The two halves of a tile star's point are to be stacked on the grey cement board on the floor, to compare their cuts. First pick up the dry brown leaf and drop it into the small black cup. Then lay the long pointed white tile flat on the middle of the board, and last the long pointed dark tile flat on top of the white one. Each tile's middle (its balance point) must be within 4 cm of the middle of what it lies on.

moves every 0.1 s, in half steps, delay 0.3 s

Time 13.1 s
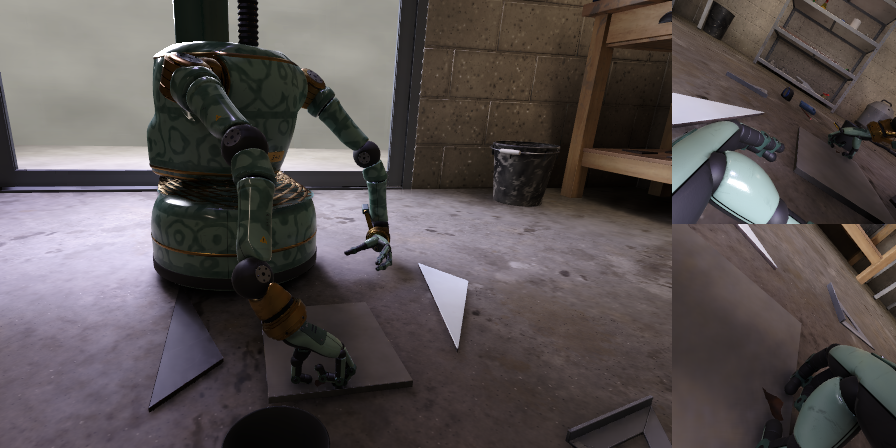C517 R494602381500600500600500492014t514521590i514558591m505536562e460518414 L516589482429519432431501572080t513510603i518411604m503411605e518533526

Rt500502500i500496501
Rt500503500i500496501
Ri500496501
Rt500503500i500496500
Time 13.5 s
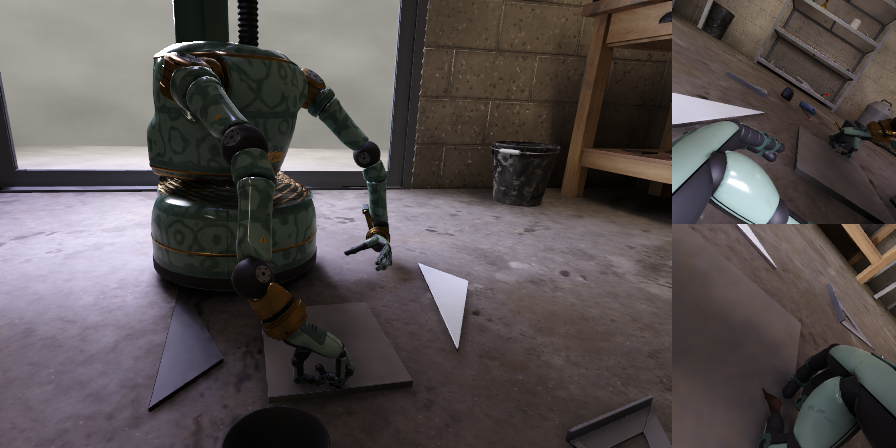C517 R494602381500600500600500492010t514523591i515554591m505536562e460518414 L516589482429519432431501572080t513510603i518411604m503411605e518533526

Rt500503500i500496500
Rt500503500i500498501
Rt500500499i500499500
Rt501502499i501497499m500500498
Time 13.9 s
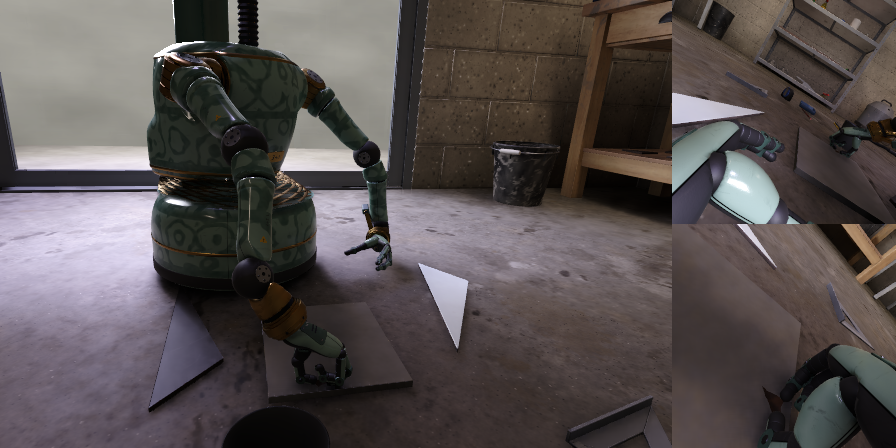C517 R494602381500600500600500492005t514526590i515551591m505536562e460518414 L516589482429519432431501572080t513510603i518411604m503411605e518533526

Rm500500497
R496502502t501503499i501496499
R498496502m500500497
R498488502
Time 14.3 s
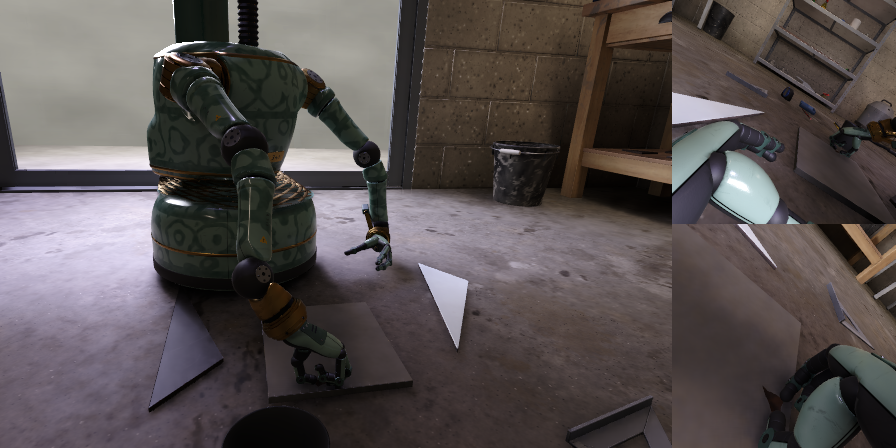C517 R494602381500600500600500492005t514526590i516550591m505536561e460518414 L516589482429519432431501572080t513510603i518411604m503411605e518533525

R500482502i500497499m500500497
R500478502
R500478502
R500478502m500500498
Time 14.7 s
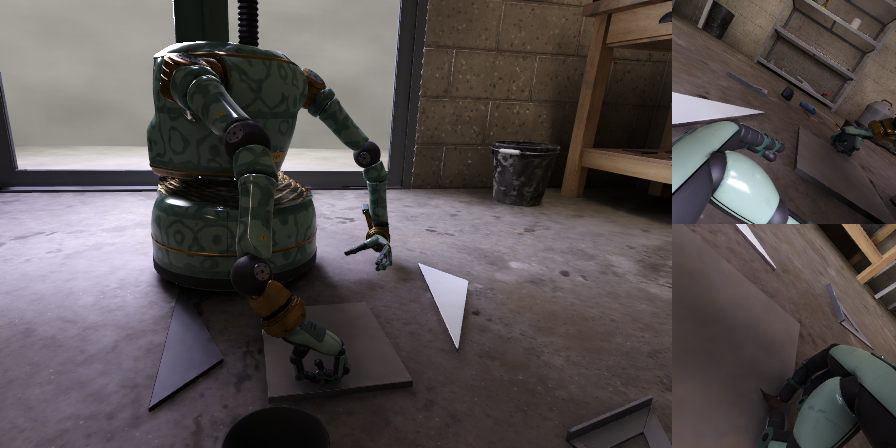C517 R493600381500600500600500492004t515526590i516549591m505536558e462517414 L516589482429519432431501572080t513510603i518411604m503411605e518533525

R498486500
R498494500
hold
hold
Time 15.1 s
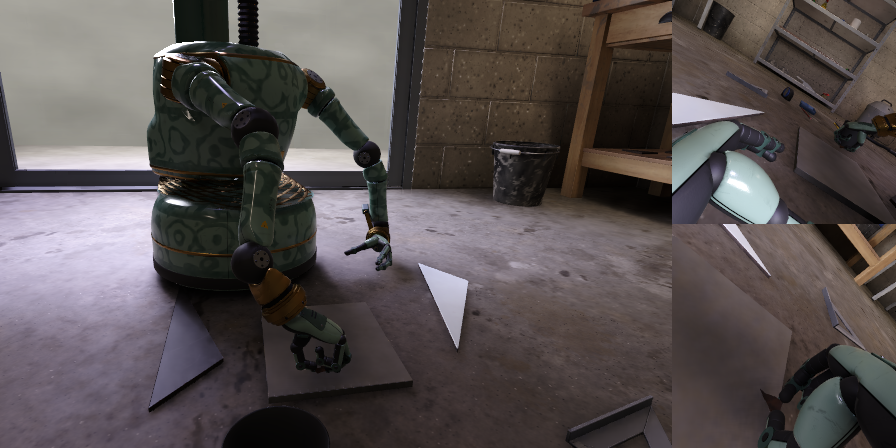C517 R494596381500600500600500492004t515526590i515549591m505536555e465512414 L516589482429519432431501572080t513510603i518411604m503411605e519533525

R500478502498502498500
R500458502494502496500
R500448502487504489500
R498448502479506482500
R496452502476508478500
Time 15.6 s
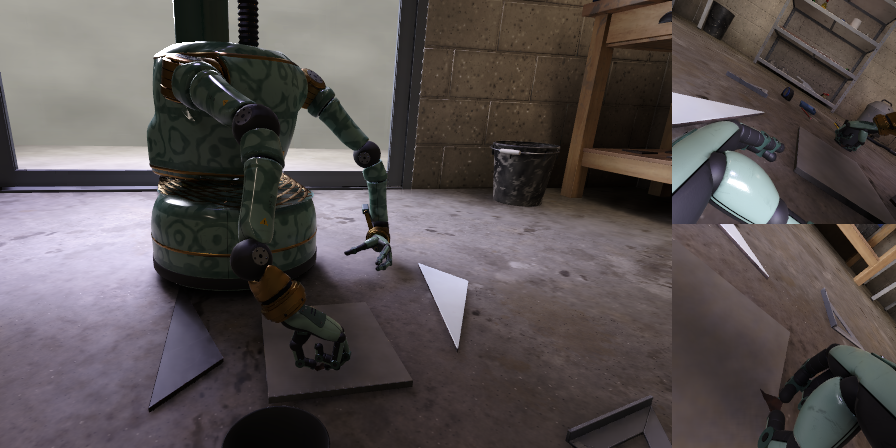C517 R493592381501600499600499491004t515526590i515549591m505536555e467506414 L516589482429519432431501572080t513510603i518411604m503411605e518533526

R496458500476508478500
R496462498476508476500
R494464498476508474500
R494464494476508474500
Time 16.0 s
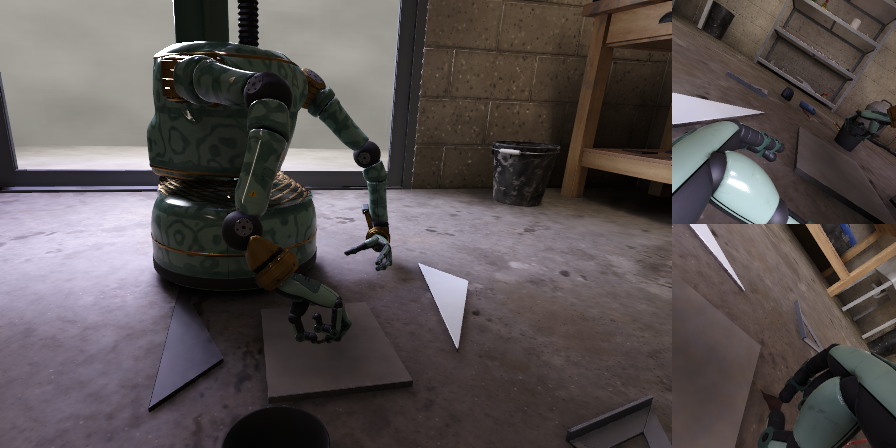C517 R493583381512598486598486488004t515526590i515549591m505536555e470498416 L516589482429519432431501572080t513510603i518411604m503411605e518533526

R495462488476510474500e500504500
R492460479476512474500
R489458467480512474500
R486456445486516479500
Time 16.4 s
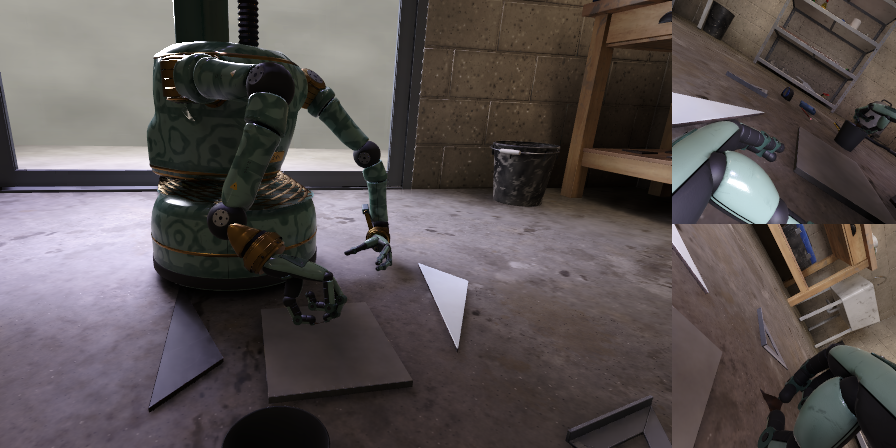C517 R493573379530588464592463486004t515526590i515549591m505536555e470495416 L516589482429519432431501572080t513510603i518411604m503411605e519533525

R484458422491522487500
R483470406498524496500
R484486402506524500500
R482504400510524503500
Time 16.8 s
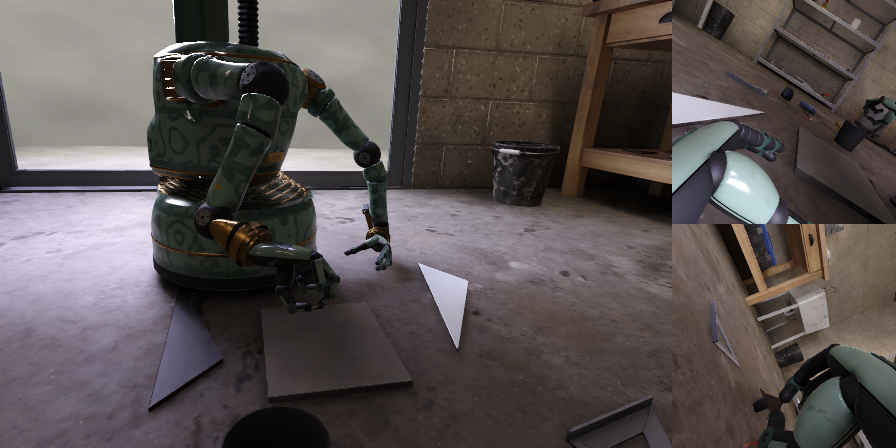C517 R491563369539577449583446483004t515526590i515549591m505536555e467494412 L516589482429519432431501572080t513510603i518411604m503411605e519533525

R482518402510524503500
R483530410508520503500
R484536422504512500500
R487532441500506500500
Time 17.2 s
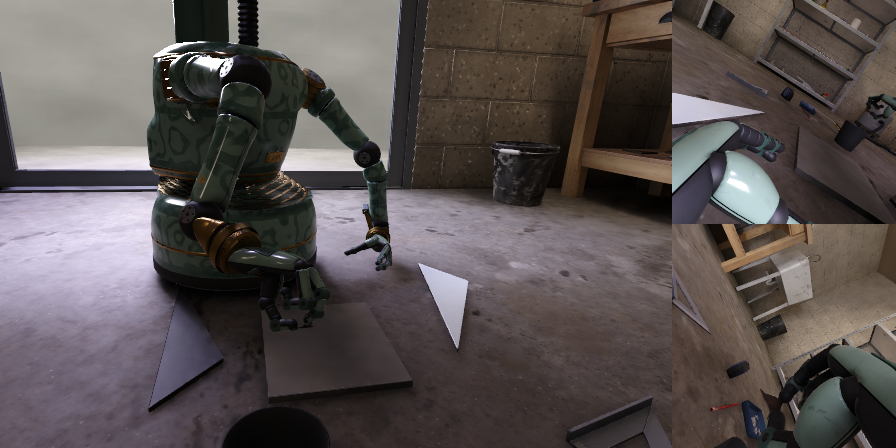C517 R487561350531579447579447468004t515526590i515549591m505536555e462494407 L516589482429519432431501572080t513510603i518411604m503411605e519533525

R491522459
R496510480
hold
R500500502
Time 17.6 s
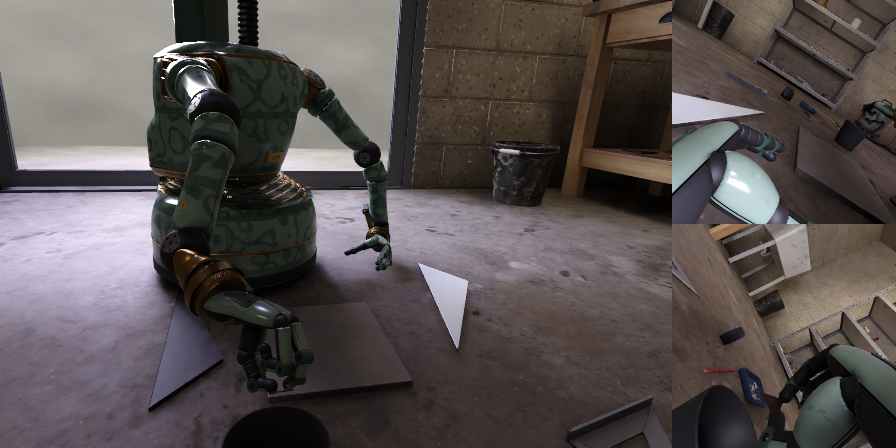C517 R484569332525581447575449458004t515526590i515549591m505536555e449511403 L516589482429520432431501572080t513510603i518411604m503411605e519532525

R500500502
hold
hold
hold
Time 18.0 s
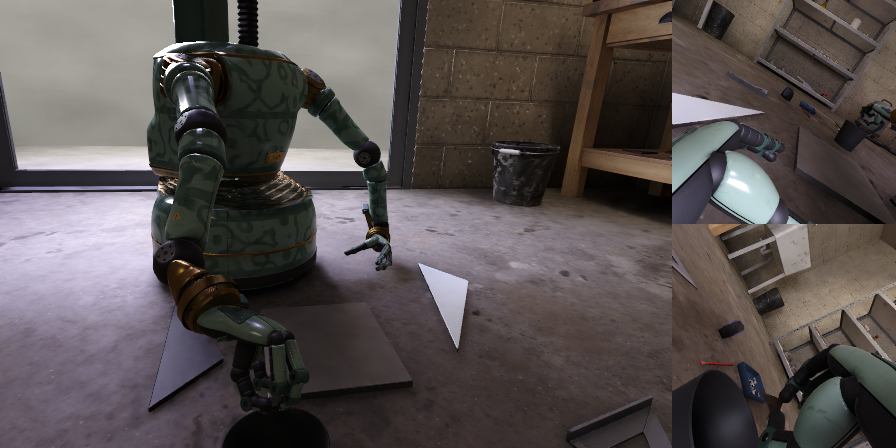C517 R483570330525581447575449458004t515526590i515549591m505536555e447513403 L516589482429519432431501572080t513510603i518411604m503411605e519533525

hold
hold
R500496504
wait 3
Rt499501499i500499499 L512492495504500496500
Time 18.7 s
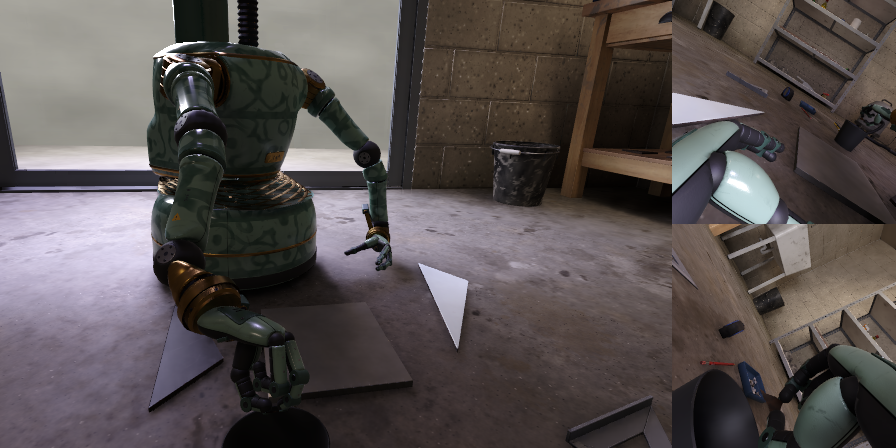C517 R483569330525581447575449459004t515526590i515549591m505536555e448512403 L516589482429519432431501572080t513510603i518411604m503411605e519533525

Rt500501500i500499500 L525484490509498493500
Rt500498500i500502500 L529484488515496487500
Rt500497500i500503500 L529490488522494480500
Rt500495500i500506500 L527494490524492476500
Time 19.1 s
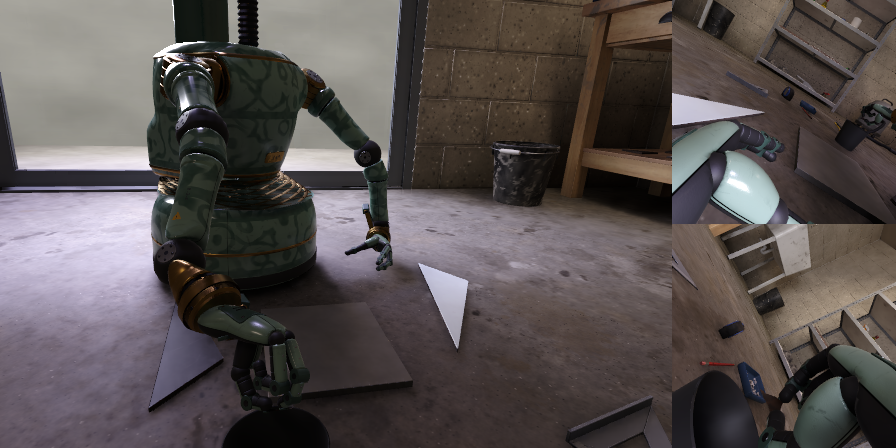C517 R483569330525581447575449459004t515526590i515549591m505536555e448512403 L517589482429521432431500572080t513510603i518411604m503411605e520531525

Rt499491500i498512500m500500504 L523496490524490476500
Rm500500505 L521496490524490476500
R500496502m500500505 L519494491524490476500
R500492502m500500504 L519496491524488476500
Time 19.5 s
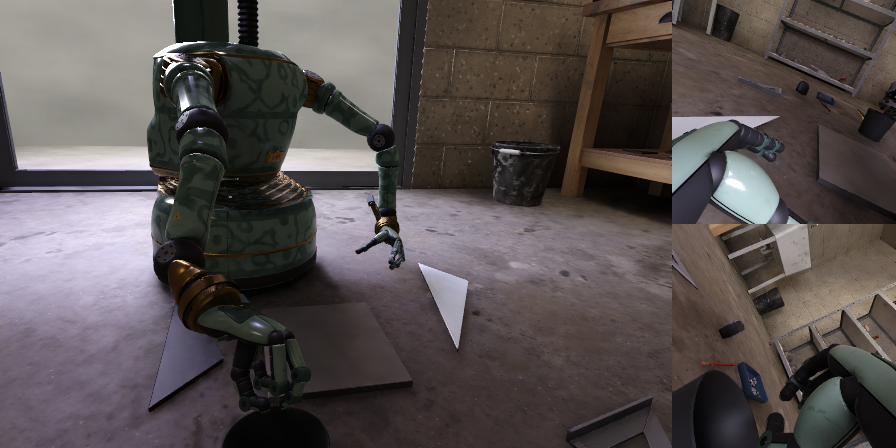C517 R483569330525581447575449458011t514522590i515554591m505536555e448512403 L525587479438543434427500568080t513510603i518411604m503411605e529517520

R498488504 L519496489524488474500
R491490515 L521496490522486474500
R482496531 L523498490522486476500
R470500546498500502500 L525498488522484476500
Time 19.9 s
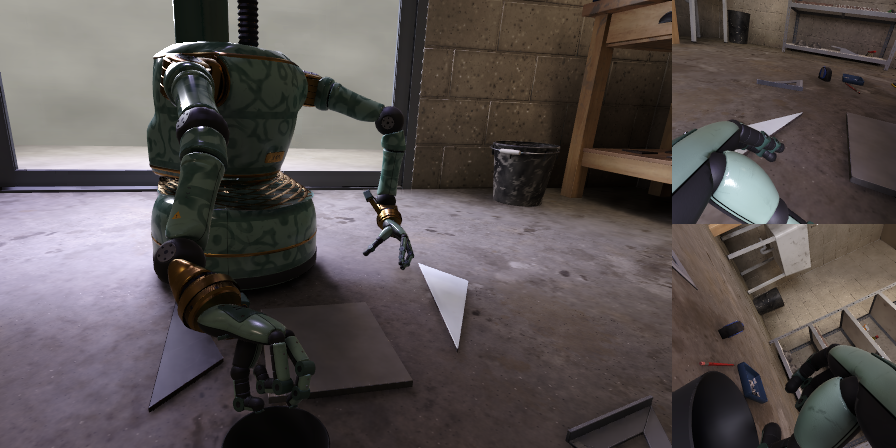C517 R483569330525581447575449458021t514516590i514563591m505536560e448512403 L529587478452563439422501562080t513510603i518411604m503411605e531509518

R461500559 L529498486522482476500
R457500567496502502500 L533500485522482480500
R454500571496502502500 L539500483524480482500
R457502567498500502500 L546502480525478484500
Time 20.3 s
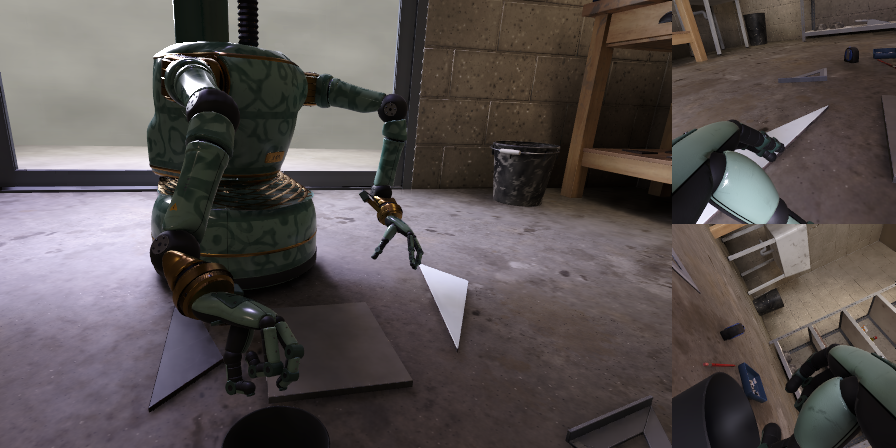C517 R478568338525580446576449459021t514516590i514563591m505536562e454502403 L535587475474582448415507553080t513510603i518411604m503411605e531501511

R461502557498500502500e508500505 L548502480525476488500
R470500544e509504507 L548504480527476492500
R479500532 L550504480528478496500
R489502517 L548506482530480498500
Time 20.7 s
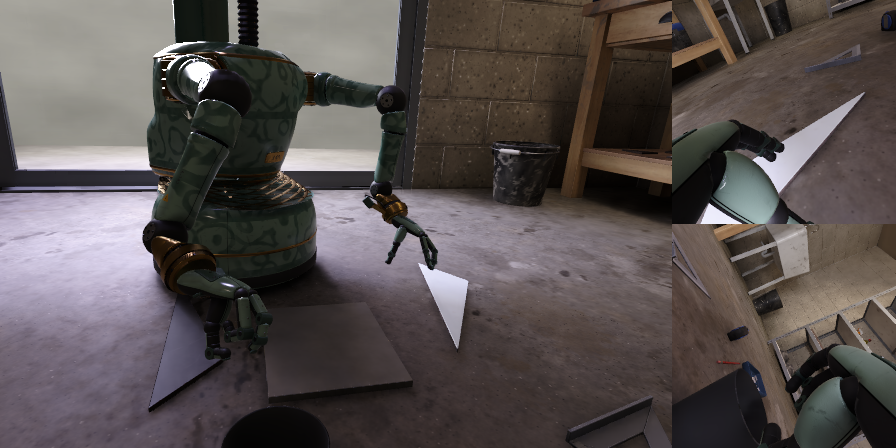C517 R470568350523579444576449459021t514516590i514563591m505536562e456499404 L544588472491591460410509543080t513510603i518411604m503411605e529498505

R496500506 L544506481530480496500
L539510483528484496500
Rm500500501 L539514489524486498500
L531516488518490499500e452556474
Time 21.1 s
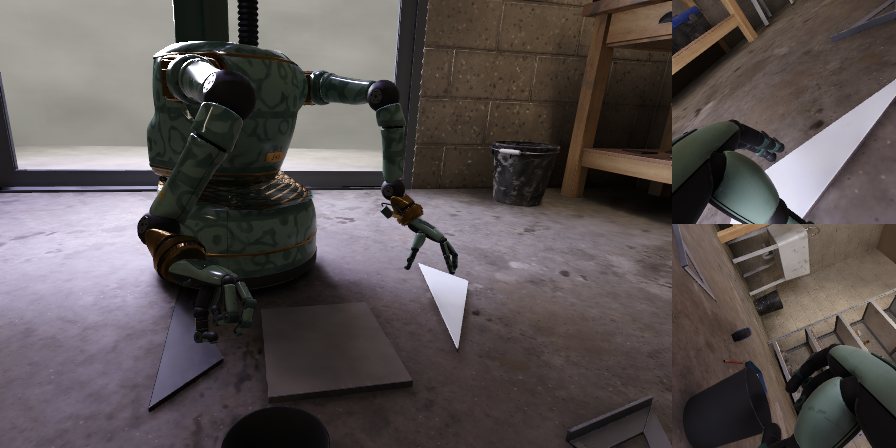C517 R465568358523579443576449460021t514516590i514563591m505536562e458499405 L555589468499598480404505529080t513510603i518411604m503411605e522496494

L515516485e473548492
L503522486500502500500e501536512
L504522496500500500500e526524528
L506512504502498500500
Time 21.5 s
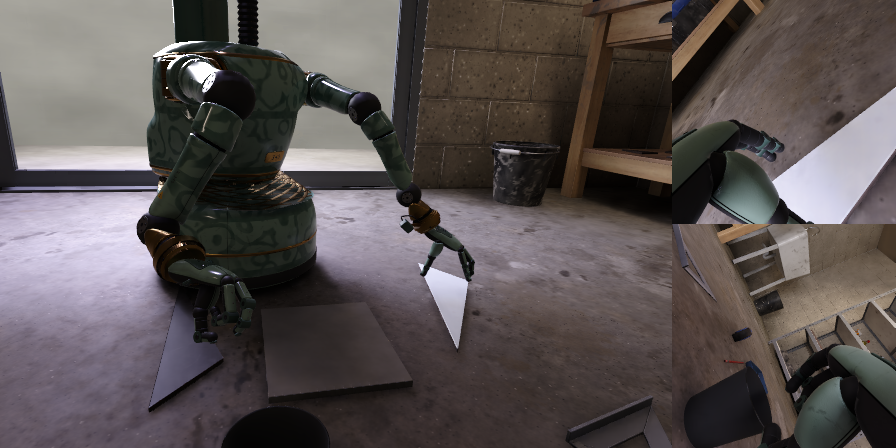C517 R465568358523579443576449460021t514516590i514563591m505536563e457499405 L563592465501600499402501520080t513510603i518411604m503411605e510507485

hold
hold
hold
hold
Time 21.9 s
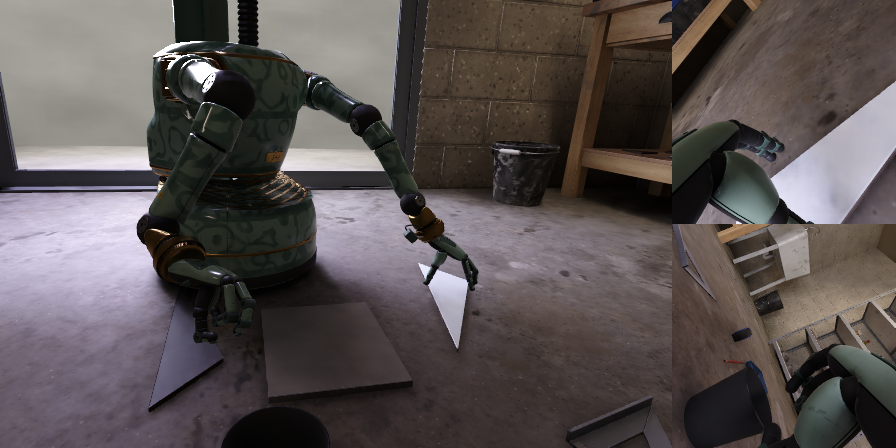C517 R465568358523579443576449460021t514516590i514563591m505536563e457499405 L564596464500600500402500520080t513510603i518411604m503411605e514509489

R500500500
hold
R500500500
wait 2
L498510502
L498520502
L498524504
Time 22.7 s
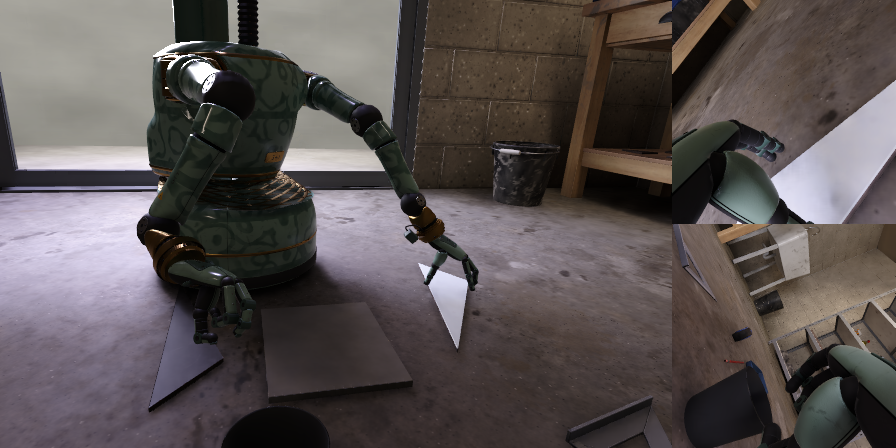C517 R465569357523579443576449459021t514516590i514563591m505536563e457499405 L564596464500600500402500520080t513510603i518411604m503411605e514509489

L498522504
L500516502
L500510502
L496510504
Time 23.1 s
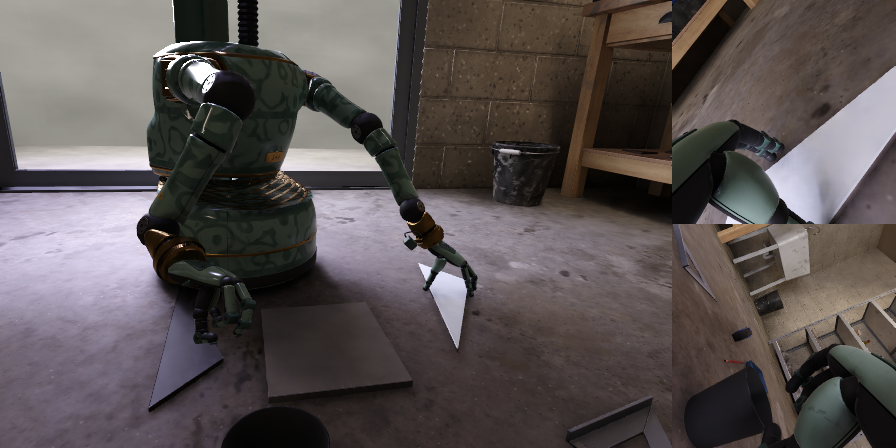C517 R465569357523579443576449460021t514516590i514563591m505536563e457499405 L564600464500600500402500520080t513510603i518411604m503411605e514514492

Lt500495501i500505501m500506500
hold
Lt500496501i500506501m500507501
Lt500491501i500506500m501508501
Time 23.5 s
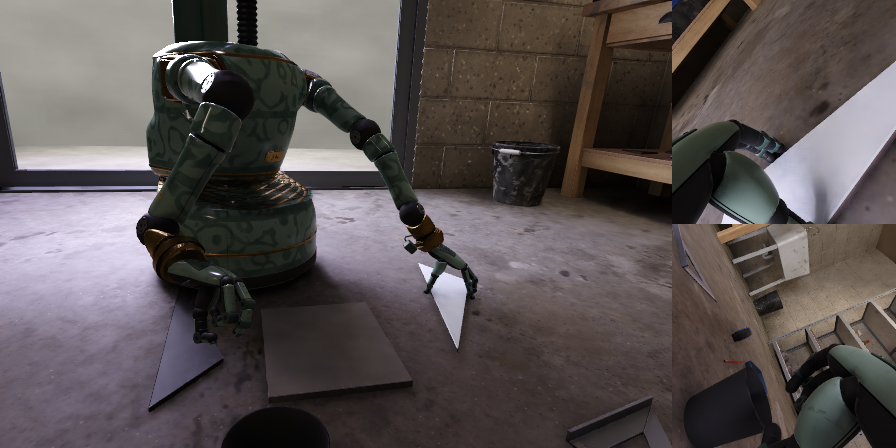C517 R465569357523579443576449460021t514516590i514563591m505536563e457499405 L565601464502600500402502520080t513510603i518411604m503413605e514518494

hold
Li500505500
Lt500495501i500506500
Lt500497501i500502500
hold
Lt500489502i500508501m500505501
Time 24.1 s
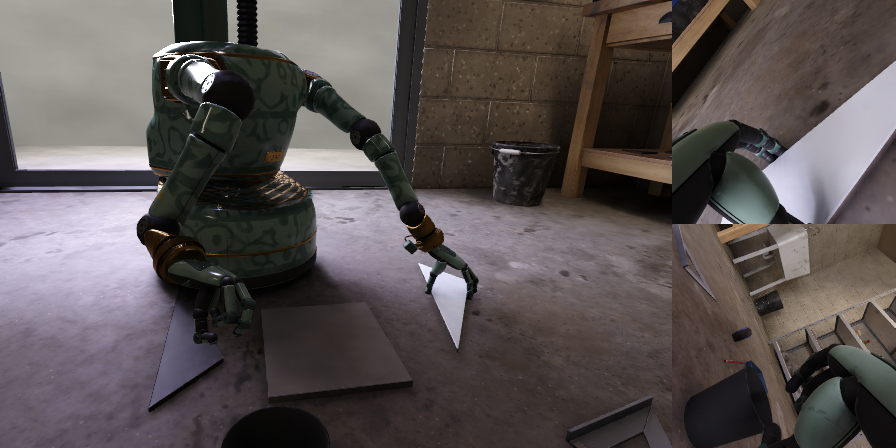C517 R465569357523579443576449460021t514516590i514563591m505536563e457499405 L565601464502600500402502520078t513507604i518419605m503413604e515518494

Lt501471501i499519500m500511501
Lt502455496i499529498m500517501
L494504504t503450493i499532497m500519500
L494496504i499533497m500518500
L494486502
L498474502i499534496
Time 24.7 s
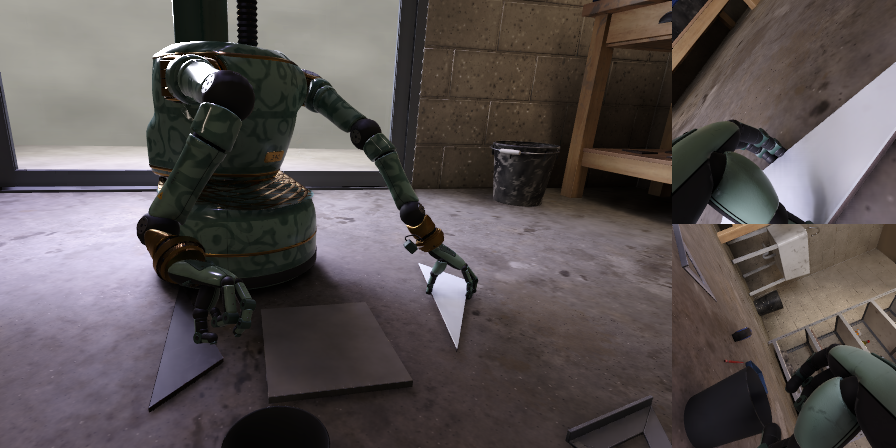C517 R465569357523579443576449460021t514516590i514563591m505536563e457499405 L565601464501600500402501520074t513505604i518421605m503415604e515517494

L500464502
L500460502e505456486
L498468502
L498482502
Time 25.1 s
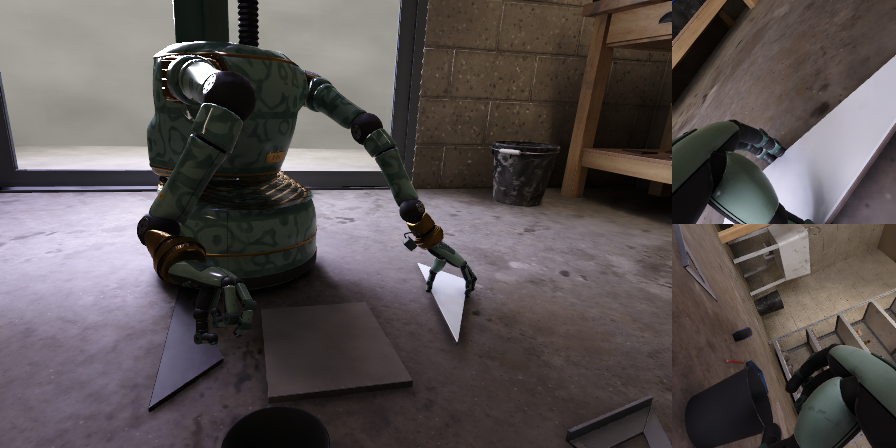C517 R465569357523579443576449460021t514516590i514563591m505536563e457499405 L564599464500600500402500520072t513503604i517420605m503417605e514513491

hold
hold
hold
hold
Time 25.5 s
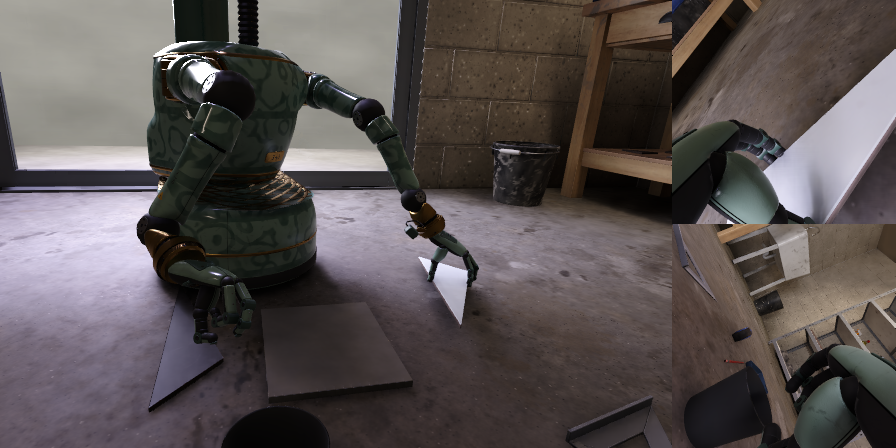C517 R465569357523579443576449460021t514516590i514563591m505536563e457499405 L564593464501600500402501520072t513503605i517420605m503417605e515506489

L494484504500498500500
L486472503500496500500e505468492
L464470499500490500500e503456492
L440478493500482500500e497458492
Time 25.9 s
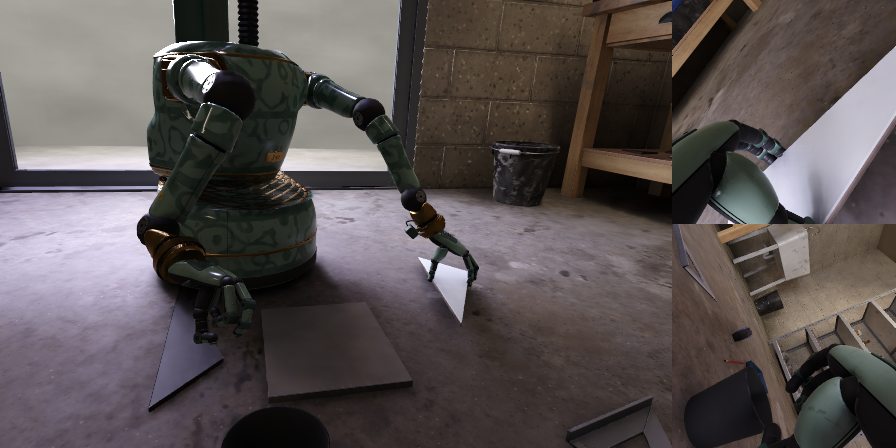C517 R465569357523579443576449460021t514516590i514563591m505536563e457499405 L564593464500600500402500520072t513503605i517420605m503417605e515505488

L419486490500476500500e489470487
L407496489500470500500t501453492i500534496e487486489
L405506486500468502500e491508493
L409516487502470502500e490530495
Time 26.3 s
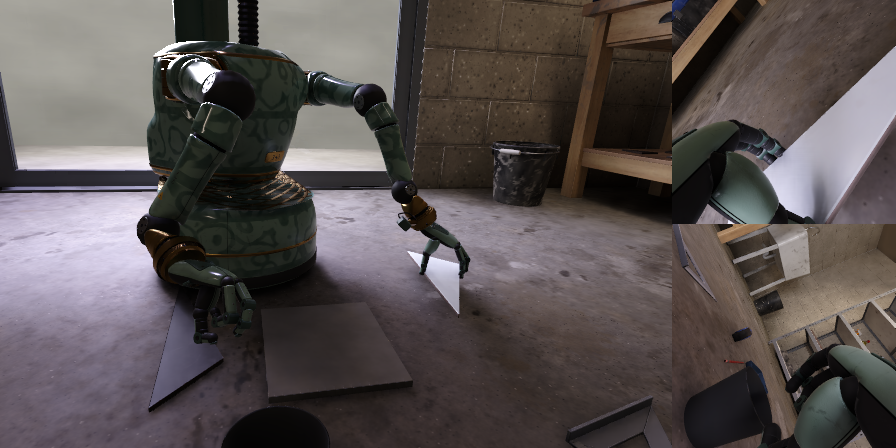C517 R465569357523579443576449459021t514516590i514563591m505536563e457499405 L555588463501600500400501510072t513503605i517420605m503417605e514496486

L427530490502480502500e494550502
L448540494e494558506
L474540498498498500500e497556512
L492534499498498500500e497548514
